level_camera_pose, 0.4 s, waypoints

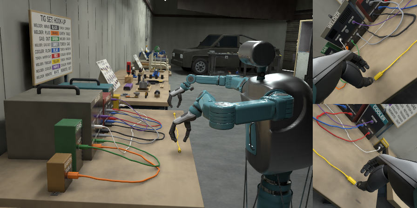R 142 457 2100, -2 100 6, -100 -2 3, 28, tips 15 25 124, 24 68 126, 6 68 125. L 125 457 1366, -2 100 -8, 100 2 -3, 28, tips 16 -25 124, 24 -68 126, 7 -68 126. Base. Camera 1324, 1 21 98, 100 -3 0
R536614775498600506400498503028t500500500i500500500m500500500 L531614592498600492600502497028t500500500i500500500m500500500 B500500500

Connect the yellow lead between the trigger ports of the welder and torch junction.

R535626771498600506400498503027 L531626595498600492600502497028
